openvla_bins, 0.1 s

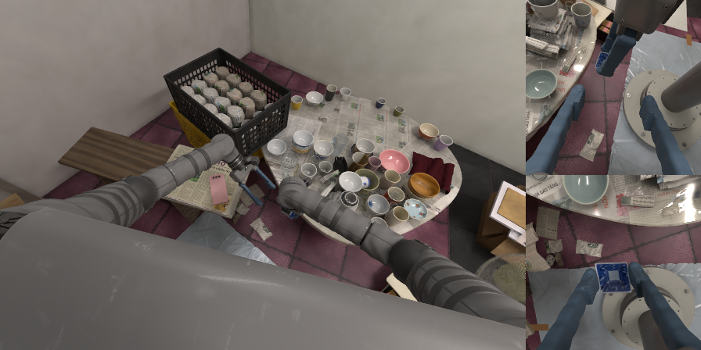R 114 148 884, 10 37 92, 84 47 -28, 41. L 9 77 862, 61 70 37, -55 71 -44, 76. Camera 991, 0 -51 -86

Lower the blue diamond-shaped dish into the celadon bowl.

127 128 128 128 128 128 65 128 128 128 128 128 128 157
